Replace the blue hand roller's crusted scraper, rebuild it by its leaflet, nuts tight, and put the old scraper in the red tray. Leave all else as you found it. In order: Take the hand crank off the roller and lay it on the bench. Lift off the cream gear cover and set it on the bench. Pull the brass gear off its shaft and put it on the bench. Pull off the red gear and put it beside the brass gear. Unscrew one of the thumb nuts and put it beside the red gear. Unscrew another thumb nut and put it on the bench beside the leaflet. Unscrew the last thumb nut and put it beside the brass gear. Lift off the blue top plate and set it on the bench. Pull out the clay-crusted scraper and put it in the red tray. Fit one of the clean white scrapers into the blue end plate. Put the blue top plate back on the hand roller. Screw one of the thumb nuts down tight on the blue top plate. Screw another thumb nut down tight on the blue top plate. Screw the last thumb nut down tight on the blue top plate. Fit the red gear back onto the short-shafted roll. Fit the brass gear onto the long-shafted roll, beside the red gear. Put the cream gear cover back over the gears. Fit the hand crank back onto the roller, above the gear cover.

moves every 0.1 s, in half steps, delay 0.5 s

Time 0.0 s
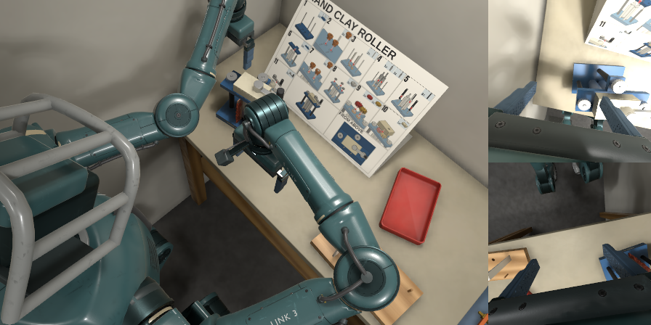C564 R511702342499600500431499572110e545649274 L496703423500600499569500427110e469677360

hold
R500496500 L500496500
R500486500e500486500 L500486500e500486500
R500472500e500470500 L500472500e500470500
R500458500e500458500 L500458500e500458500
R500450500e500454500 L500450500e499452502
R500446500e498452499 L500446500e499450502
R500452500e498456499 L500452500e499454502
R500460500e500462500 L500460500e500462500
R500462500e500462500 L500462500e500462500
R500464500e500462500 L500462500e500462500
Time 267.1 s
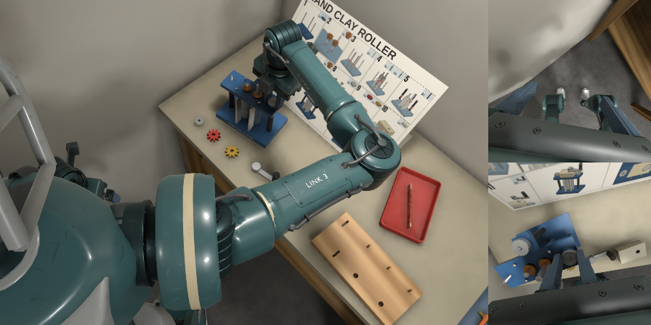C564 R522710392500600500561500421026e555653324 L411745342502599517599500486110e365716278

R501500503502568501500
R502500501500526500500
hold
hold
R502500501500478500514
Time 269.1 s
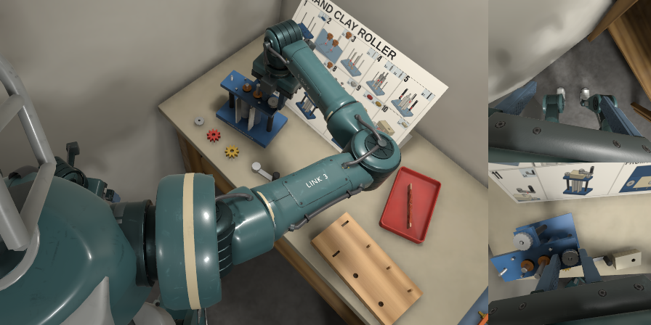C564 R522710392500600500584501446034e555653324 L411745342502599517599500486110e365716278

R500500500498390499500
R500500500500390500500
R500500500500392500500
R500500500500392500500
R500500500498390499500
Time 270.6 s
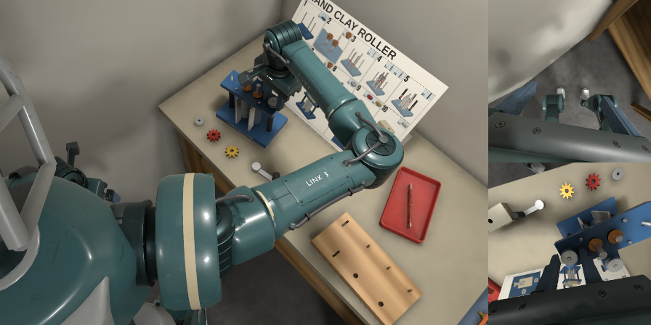C564 R522710392500600501427500568034e555651324 L411745342502599517599500486110e365716278

R500500500500594500500
R500500500500608500493
R500500500502610501504e499498502
R498500499502610501500
R497500501502612501500
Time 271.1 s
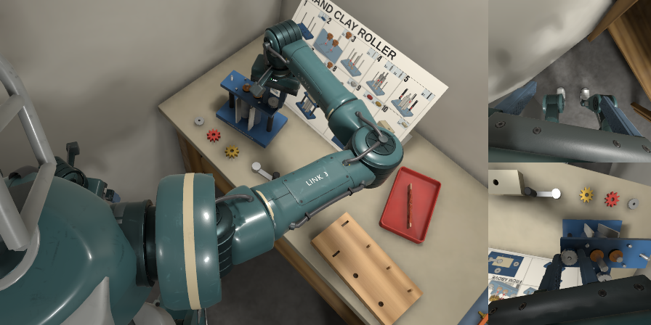C564 R522710392500600500412500547028e555651324 L411745342502599517599500486110e365716278

R497500501502612501500
R499500502502610501500
R499500502502610501500
R499500502502612501500
R499500502502612501500e499500502
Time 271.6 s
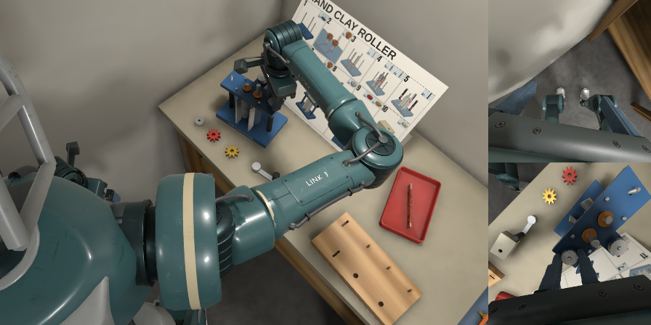C564 R523711392500600500479500598028e555651324 L411745342502599517599500486110e365716278

R499500504502604501500
R499500504502566501500
R499500504502526501500
hold
hold
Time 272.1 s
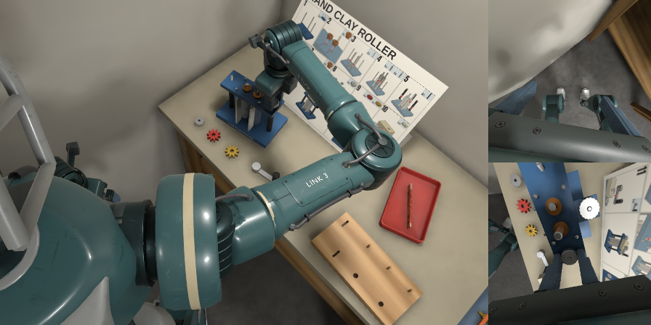C564 R522711392500600500578500563028e555653324 L411745341502599517599500486110e365716278

R501500504501520498500
R501500504501542498500
R501500504502552501500
R501500503502552501500
R500500500502554501500
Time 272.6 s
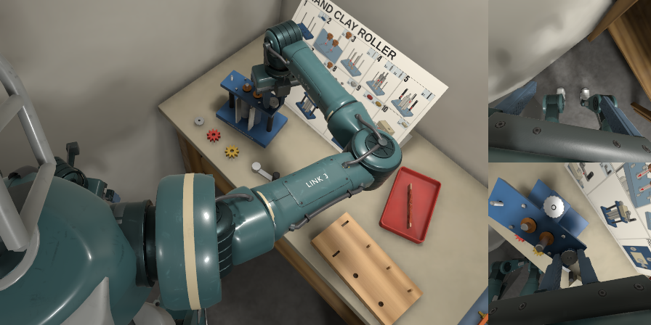C564 R522711392500600500596500527028e555653324 L411745341502599517599500486110e365716278

R501500498500554500500
R501500498500552500500
R498500499500552500500
R498500499500554500500
R498500499500554500500
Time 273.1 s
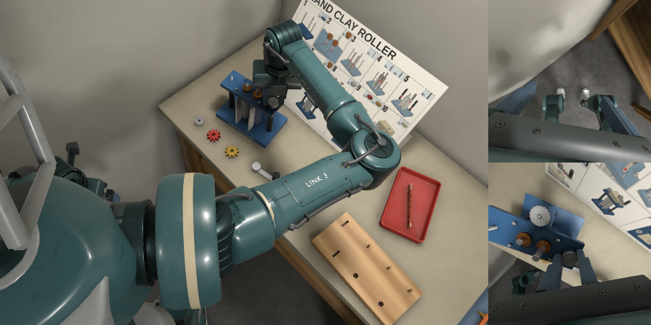C564 R522711392500600500600500494026e554653324 L411745342502599517599500486110e365716278

R498500499500552500500e503492499
R498500499500552500500
R498500499500552500500
R498500499500554500500
R498500499500554500500
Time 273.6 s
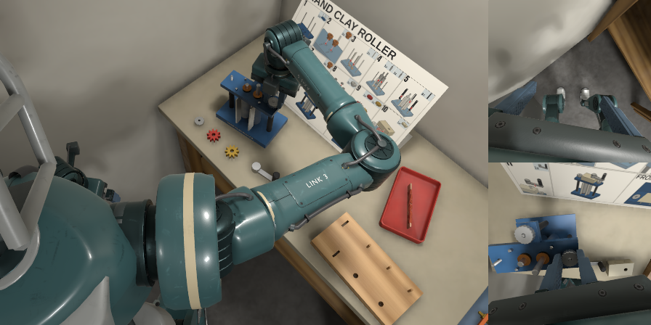C564 R522711392500600500583500444026e554654324 L411745342502599517599500486110e365716278

R498500499500552500500
R497500501500552500500
R497500501500552500500
R497500501500540500500
R500500500500496500500
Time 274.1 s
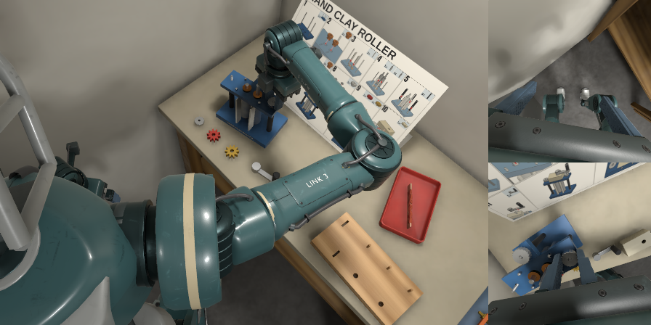C564 R523711392500600500547500412026e555653324 L411745342502599517599500486110e365716278

hold
hold
hold
hold
R500500500500514500500
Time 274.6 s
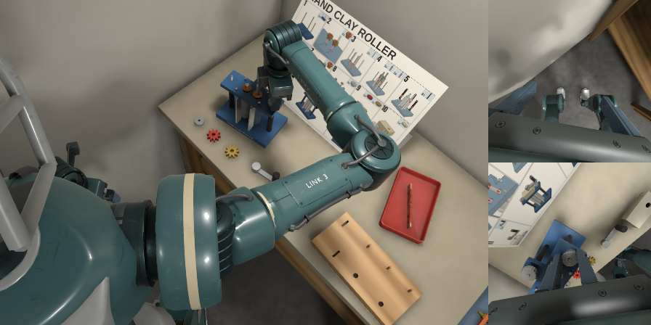C564 R523711392501600500510500400026e555654324 L411745342502599517599500486110e365716278

R500500500500530500500
R500500500500538500500
R499500502500538500500
R499500502500526500500
hold
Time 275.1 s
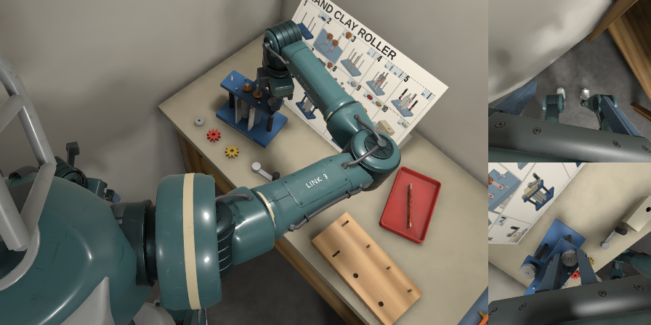C564 R523711392501600500517500401026e555654324 L411745342502599517599500486110e365716278

hold
R502500501502502501515
R502500501502502501510
hold
hold
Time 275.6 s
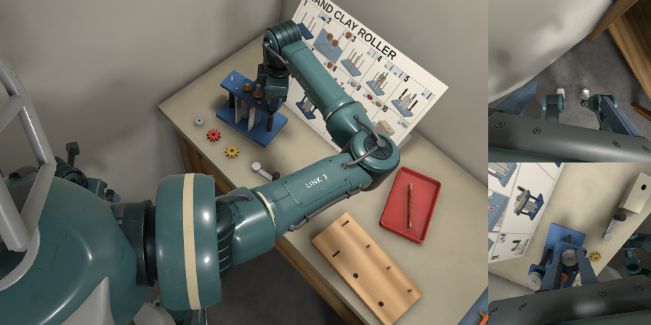C564 R522711392501600499492499400026e554654324 L411745341502599517599500486110e365716278

R500496500
R500474500
R498448499500498500500
R491434501500486500500
R484438503500470500503
R477460505498456499500
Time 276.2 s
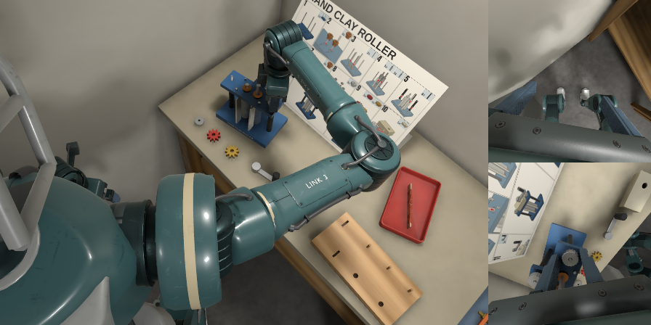C564 R523711392500600500491500400036e555654323 L411745342502599517599500486110e365716278

R473482505498444499500
R461498507500426500500
R453506506500410500500
R449508507500400500500
R448510509500396500500
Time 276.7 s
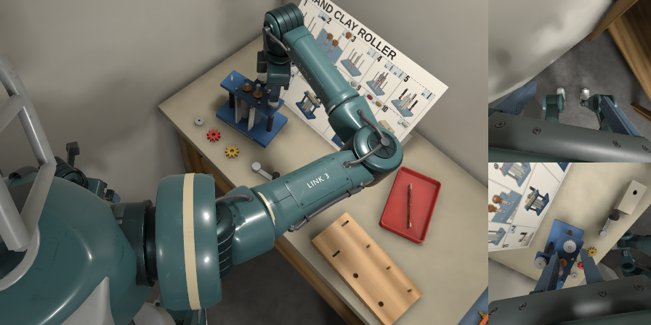C564 R520697392500600500505500400039e554651326 L411745342502599517599500486110e365716278

R448514509500396500500e480504527
R448516509500398500500e480500527
R446520508500396500500
R446522508498396499500
R449526507498396499500
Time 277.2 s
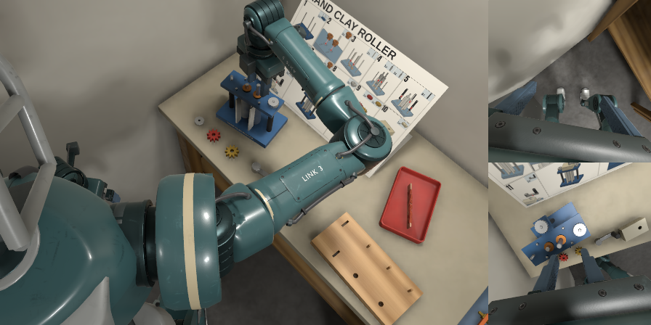C564 R509697394500600500572500431039e550652332 L411745342502599517599500486110e365716278

R448530509499398502500
R449540507499398502500
R448550509500396500500
R448570509500398500500
R452586510500402500500
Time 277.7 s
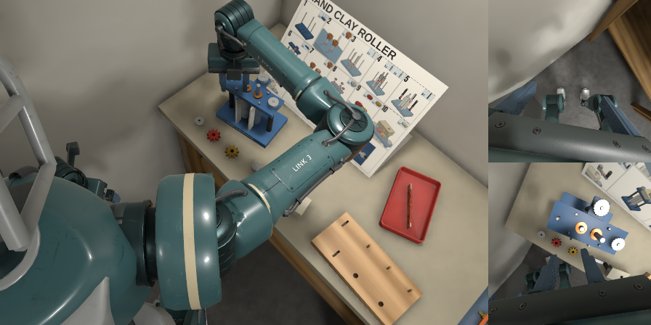C564 R495702396500600500599500517039e543654339 L411745341502599517599500486110e365716278

R457594508500410500500
R463590508500422500500
R472572507500442500500
R481548506502460501500
R490524503502480501500
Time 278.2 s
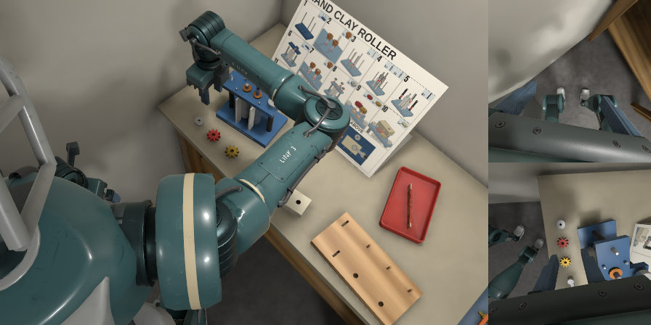C564 R482716398500600499546500589039e534660345 L411745342502599517599500486110e365716278

hold
hold
R500498500500500500500
hold
R500502500
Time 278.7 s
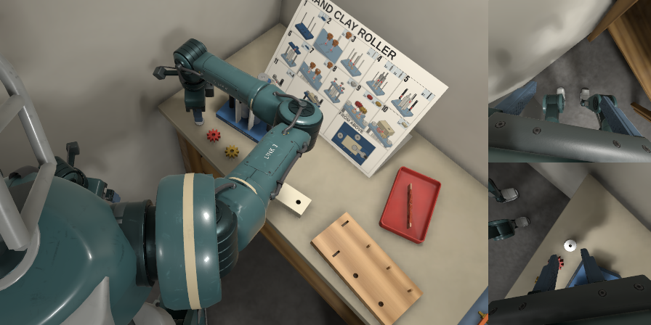C564 R474734399500600500494500600039e527666347 L411745342502599517599500486110e365716278

R500514500
R500526500
R500534500
R501536503
R502534501
R500528500
R500516500
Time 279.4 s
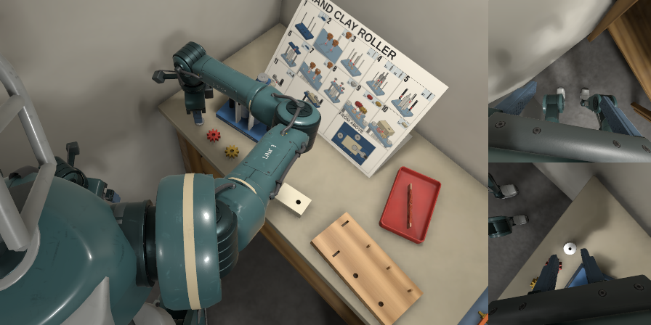C564 R474736399500600500491500600039e527666347 L411745342502599517599500486110e365716278

hold
hold
R500500500500500500496
hold
R500500500500500500496
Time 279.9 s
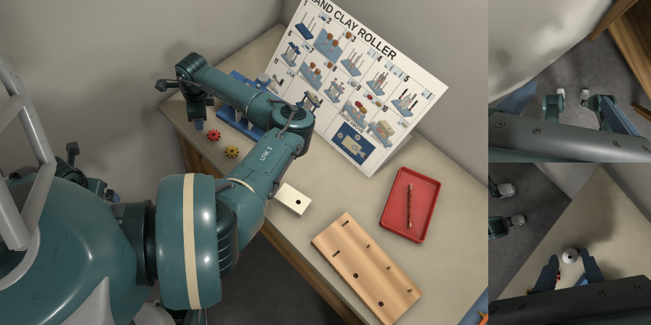C564 R474745399500600500491500600039e525670347 L411745342502599517599500486110e365716278

R500500500500500500496
hold
R500500500500500500496
hold
R500500500500500500496
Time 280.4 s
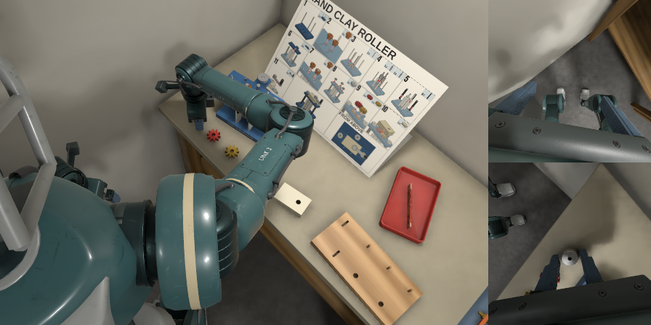C564 R474745399500600500491500600035e525670347 L411745342502599517599500486110e365716278

hold
R500500500500500500496
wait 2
R502476501500494500500
R507450505500486500500
R514420509500474500500
R518404509499464502500
R522394510500456500500
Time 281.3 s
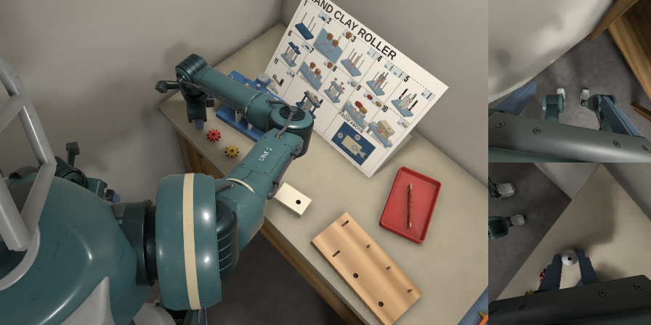C564 R474745399500600500491500600028e525670347 L411745342502599517599500486110e365716278

R524396511498450499500
R527396514498444499500
R533402516498436499500
R538420518500424500500
R543440522500412500500
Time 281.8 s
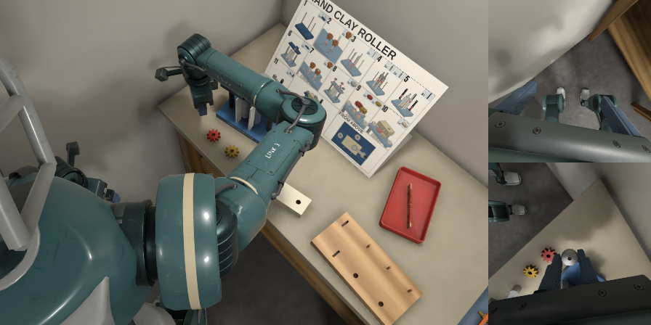C564 R478725401500600501466499594028e530661347 L411745342502599517599500486110e365716278

R545464523498406499500
R545482523498408499500
R539500521500418500500
R532510518500434500500
R521524512501454498500
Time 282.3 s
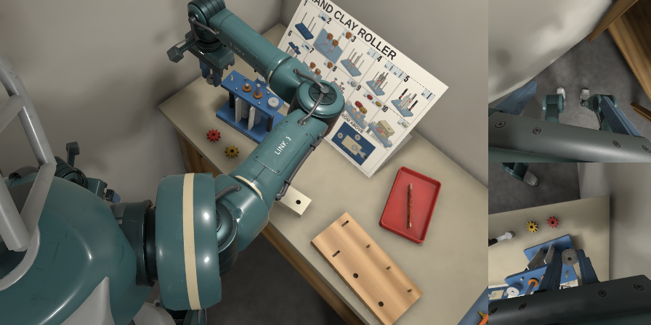C564 R487702406500600500417499556028e535650347 L411745342502599517599500486110e365716278

R512530507501472498500
R506522502500486500500
R502508501500496500500
R500502500
hold
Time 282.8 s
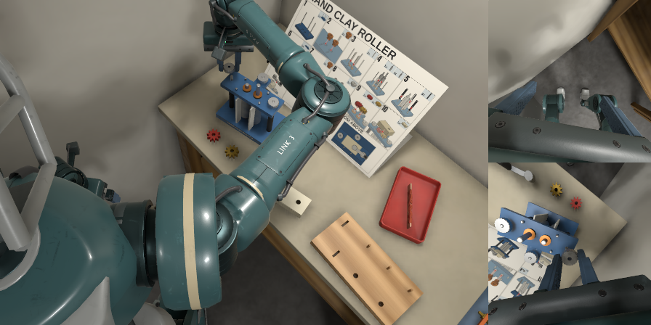C564 R496703411500600500400500493028e535649347 L411745342502599517599500486110e365716278

hold
R500504500
R501508498
R501510498
R500510500
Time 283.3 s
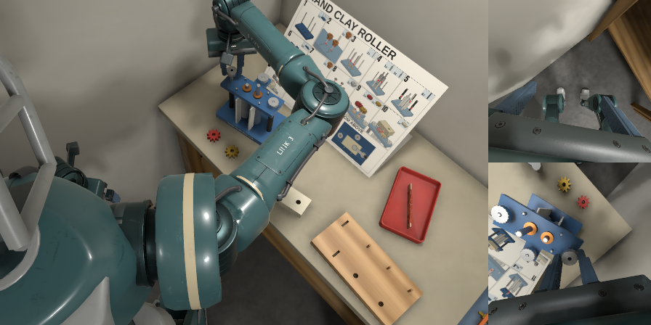C564 R496706411500600500401500487028e535650347 L411745342502599517599500486110e365716278

R500512500
R500512500
R500512500
R500510500
R500508500
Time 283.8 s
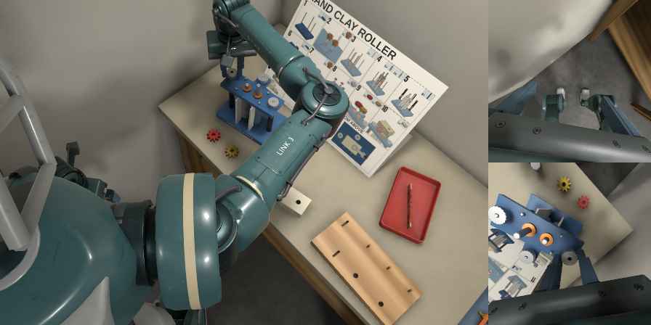C564 R497707411500600500401500488028e535650346 L411745342502599517599500486110e365716278

hold
hold
R500504500500500500504
R500502500500502500500
R500502500500516500500
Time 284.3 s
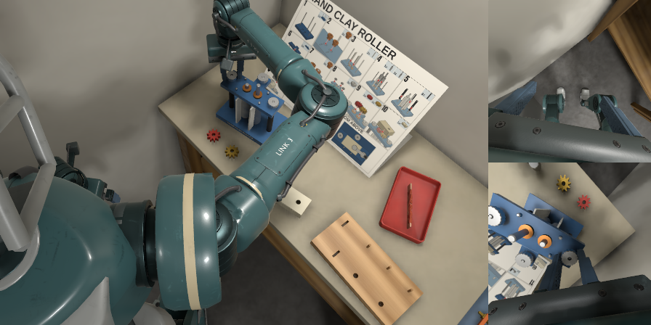C564 R496710411500600500401500488028e535651346 L411745341502599517599500486110e365716278

R500502500500536500500
R500502500500566500500
R500502500500594500500
R500502500502610501500
R500502500502614501500
R500502500500612500500
R499502502500612500500
R499502502502612501500e499498502
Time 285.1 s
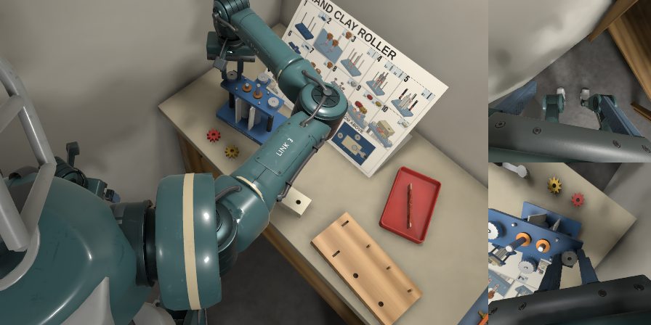C564 R496710411500600500401500514028e535652346 L411745341502599517599500486110e365716278

R499502502502614501500
R499502502502614501500
R499502502502612501500
R499502502502612501500
R501502503502612501500
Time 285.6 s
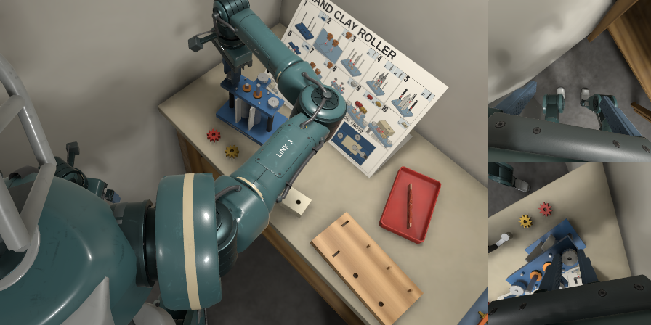C564 R496710411500600500467500595028e535653346 L411745341502599517599500486110e365716278

R501502503502612501500
R501502503502614501500
R501502503501614498500
R501502503501612498500
R501502503502612501500
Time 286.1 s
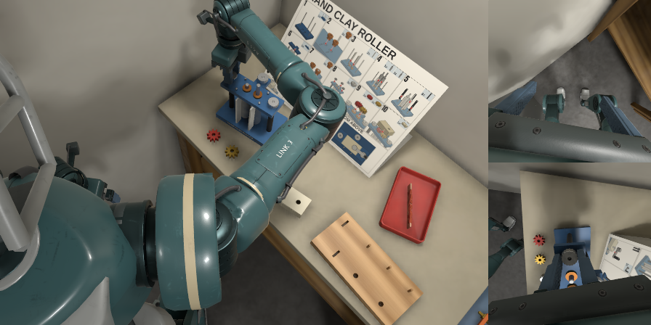C564 R496710411500600500563500577028e535654346 L411745341502599517599500486110e365716278

R501502503502612501500
R501502503500614500500
R501502503500614500500
R501502503503612499500
R501502503503612499500
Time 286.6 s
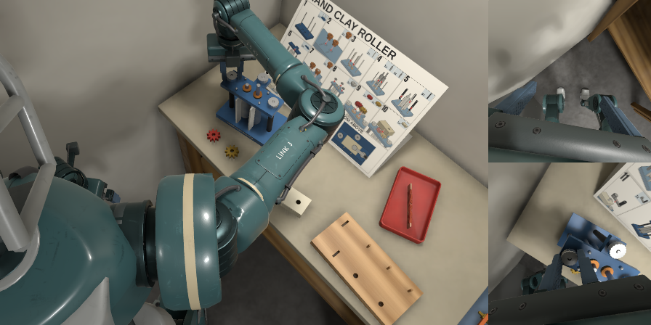C564 R496710411500600499600500497028e535656346 L411745341502599517599500486110e365716278

R501502503502612501500
R501502503502614501500
R501502503502614501500
R501502503500606500500
R501502503500568500500
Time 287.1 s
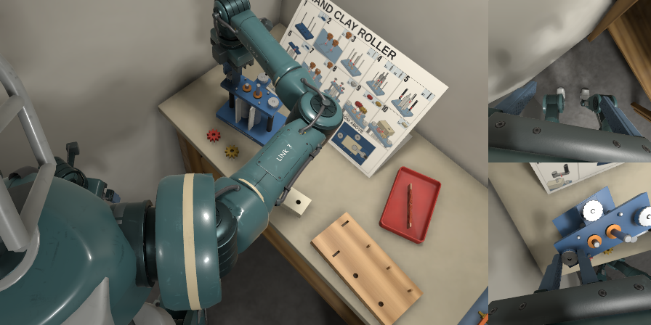C564 R496710411500600500542500409028e534658346 L411745341502599517599500486110e365716278

hold
hold
hold
R500500500500500500500
hold
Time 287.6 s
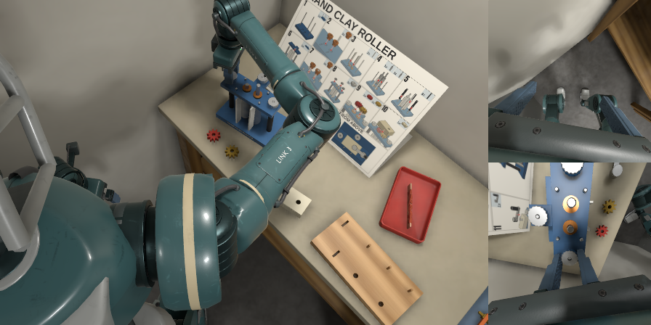C564 R496710411500600500455500411028e533660345 L411745341502599517599500486110e365716278

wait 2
R501500503500478500514
R501502503500452500506
R499500502500424500500
R500500500500402500500
R500500500500392500500
R501500498500390500500
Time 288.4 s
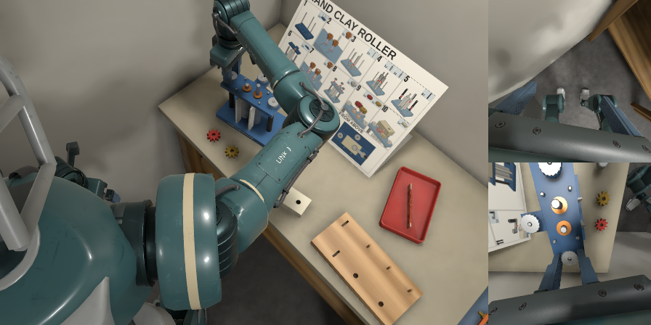C564 R496710411500600499444499417028e533660345 L411745342502599517599500486110e365716278

R500500500500390500500
R500500500500390500500
R500500500500390500500
R500500500500390500500
R500500500500390500500
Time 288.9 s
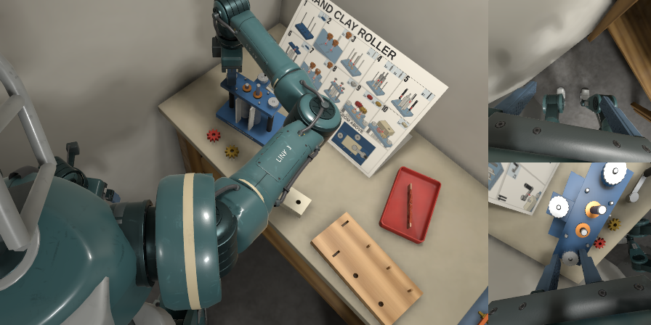C564 R497710411500600500511500401034e534659346 L411745342502599517599500486110e365716278

R500500500500392500500
R500500500500390500500
R500500500500390500500
R500500500498390499500
R500500500498390499500
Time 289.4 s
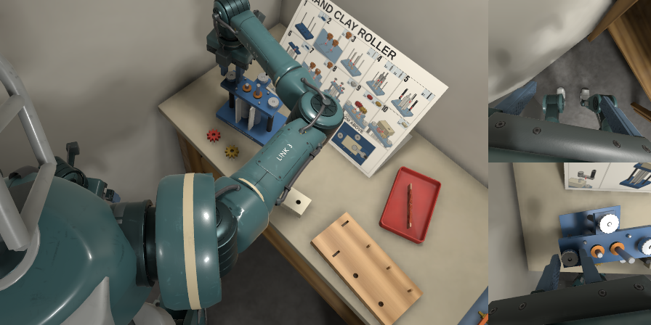C564 R496710411500600500589500455034e534657346 L411745342502599517599500486110e365716278

R500500500500390500500
R500500500500390500500
R500500500500392500500
R500500500500392500500
R500500500500390500500
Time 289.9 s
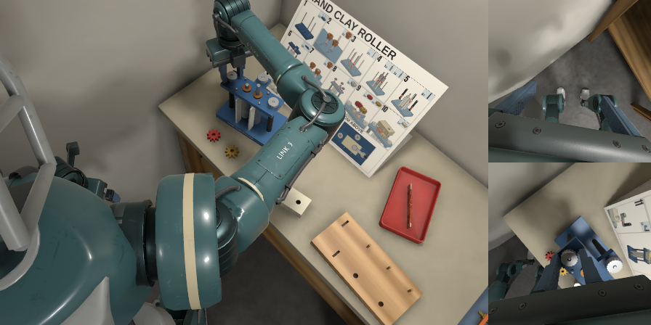C564 R496710411500600500581500558034e535655346 L411745342502599517599500486110e365716278

R500500500500390500500
R500500500500390500500
R500500500498390499500
R500500500498390499500
R500500500500390500500
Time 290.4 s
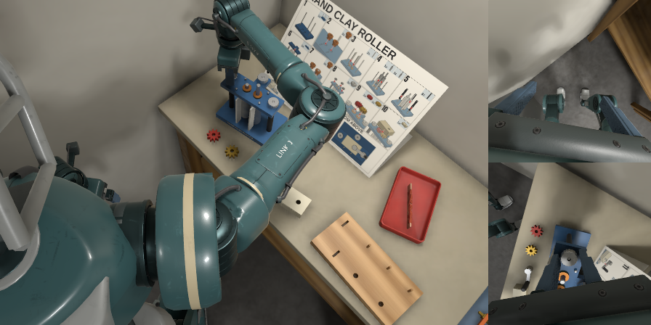C564 R497710411500600500506500600034e535654346 L411745342502599517599500486110e365716278

R500500500500390500500
R500500500500396500500
R500500500500420500500
R500500500500450500490
R500500500500490500500
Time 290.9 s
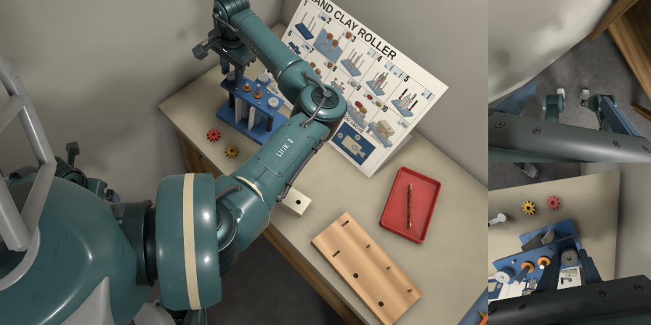C564 R497710411500600500420500560034e535653346 L411745342502599517599500486110e365716278

R500500500500528500500
R500500500500568500500
R500500500500598500500
R500500500500612500495
R500500500500614500500
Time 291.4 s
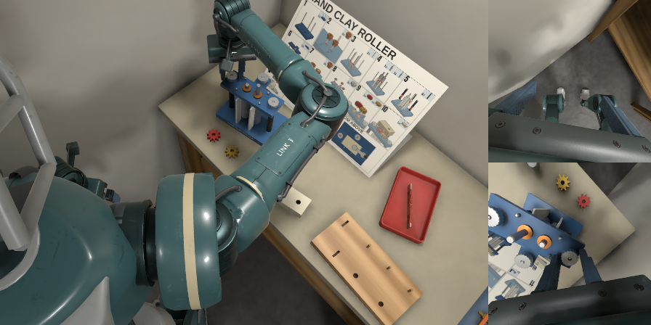C564 R497710411500600500401500486034e536652346 L411745342502599517599500486110e365716278

R500500500500614500500
R500500500500614500500
R500500500500616500500
R500500500500616500500e500498500
R499500502500614500500
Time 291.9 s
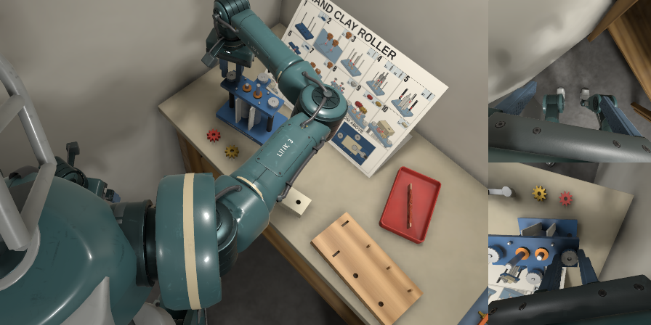C564 R497710411500600500411500546027e535653346 L411745342502599517599500486110e365716278

R499500502502614501500
R499500502502614501500
R499500502502616501500
R499500502501616498500
R501500503501616498500
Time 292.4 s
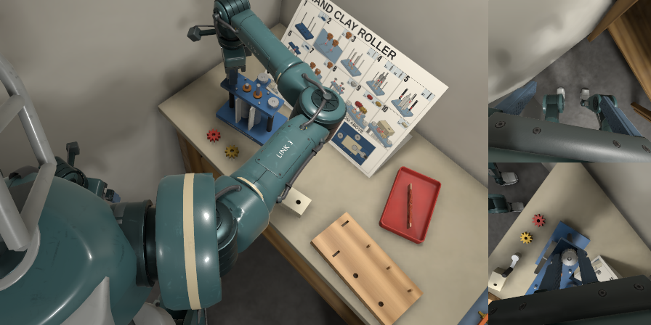C564 R497710411500600500505500600027e535653346 L411745342502599517599500486110e365716278

R502500501500614500500
R502500501502614501500
R502500501503614499500
R502500501502614501500
R499500502500616500500
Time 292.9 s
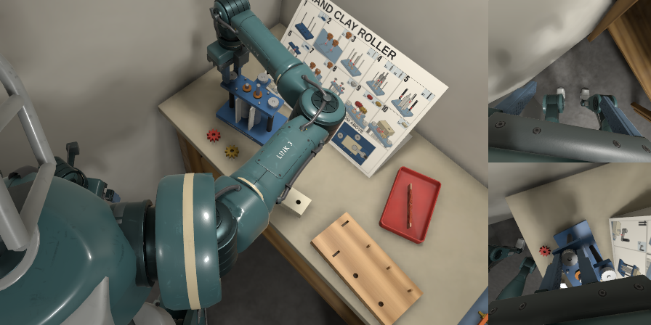C564 R496710411500600500588500547026e535655346 L411745341502599517599500486110e365716278

R499500502500616500500
R499500502500616500500
R499500502500614500500
R499500502502614501500
R499500502503614499500
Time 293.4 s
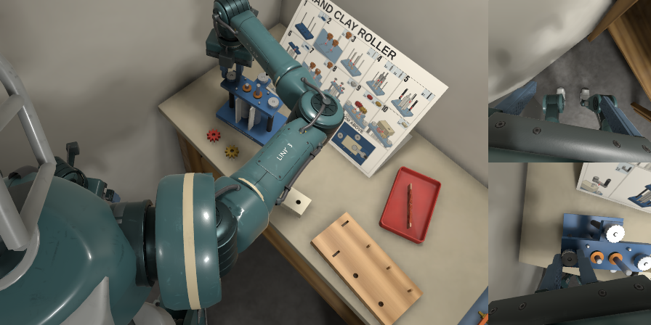C564 R496710411500600500586500449026e534657346 L411745342502599517599500486110e365716278

R499500502502616501500
R501500503502608501500
R501500503502568501500
R501500503500526500500
hold
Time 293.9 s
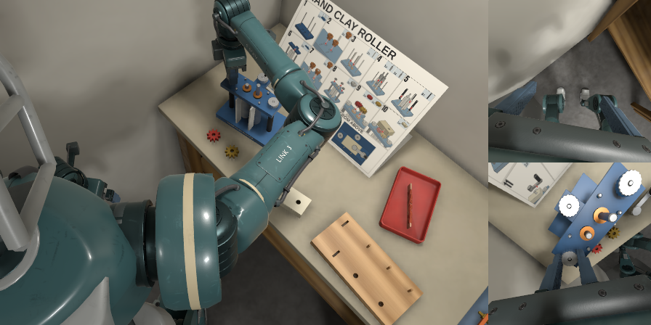C564 R497711411500600500500500400026e534660345 L411745341502599517599500486110e365716278

hold
R500500500500500500500
hold
hold
hold
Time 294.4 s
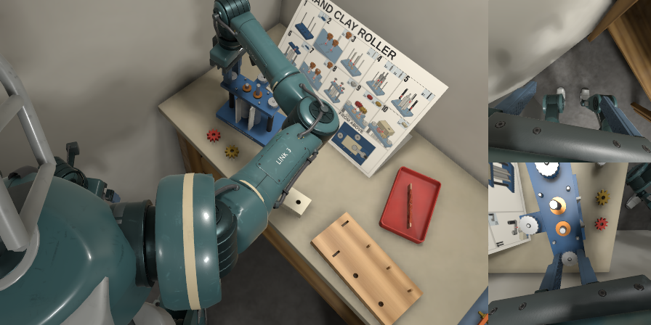C564 R497711411500600499442499419026e533661345 L411745341502599517599500486110e365716278

R501500503500476500514
R501500503500452500508
R501500503500424500500
R500500500500402500500
R498500499500392500500
R498500499500390500500
R500500500500390500500
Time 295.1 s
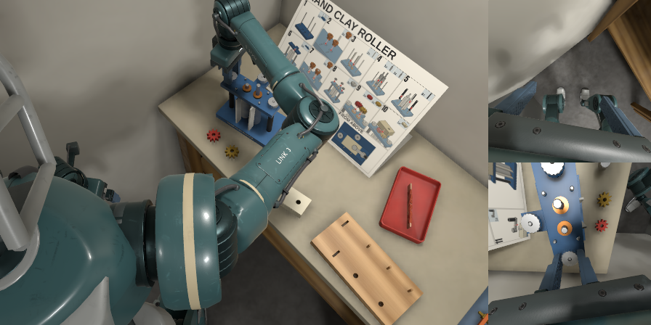C564 R497710411500600500451500413031e533661345 L411745341502599517599500486110e365716278

R500500500500388500500
R500500500500388500500
R500500500500390500500
R500500500500390500500
R500500500500390500500
